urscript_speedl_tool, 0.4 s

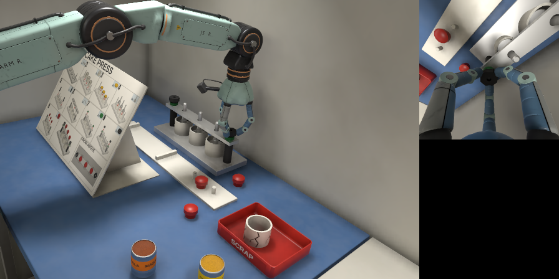R 101 474 957, -1 100 0, 54 1 84, 26, tips 0 -22 145, 18 9 145, -18 11 145. Base. Camera 595, 4 47 88, 100 -9 0

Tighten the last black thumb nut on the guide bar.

speedl(in_tool([-0.001, -0.001, 0.001, -0.01, 0.02, 2.09]), a=5)
rq_move(235)
set_thumb([0.000, 0.000, 0.000])
set_index([0.000, 0.000, 0.000])
set_middle([0.000, 0.000, 0.000])
set_base([0.000, 0.000, 0.000])
